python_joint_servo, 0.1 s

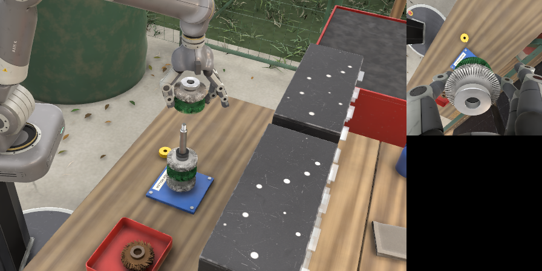R joints 6 11 14 93 -29 90 -34, 565 52 286, 1 1 -100, 96 26 1, 83, tips 0 -57 176, 30 95 176, 0 49 178, -30 95 176. Torso joints 624. Camera 562 -985 1012, 4 77 -64, 100 1 7
arm.servo_j([0.107, 0.200, 0.238, 1.625, -0.501, 1.562, -0.590])
arm.gripper.move(0.083)
arm.move_thumb(0.000, -0.057, 0.176)
arm.move_index(0.030, 0.095, 0.176)
arm.move_middle(0.000, 0.049, 0.178)
arm.move_ring(-0.030, 0.095, 0.176)
torso.move(0.624)

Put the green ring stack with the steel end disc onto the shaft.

arm.servo_j([0.149, 0.180, 0.199, 1.612, -0.520, 1.618, -0.618])
arm.gripper.move(0.068)
arm.move_thumb(0.000, -0.027, 0.171)
arm.move_index(0.030, 0.096, 0.176)
arm.move_middle(0.000, 0.005, 0.166)
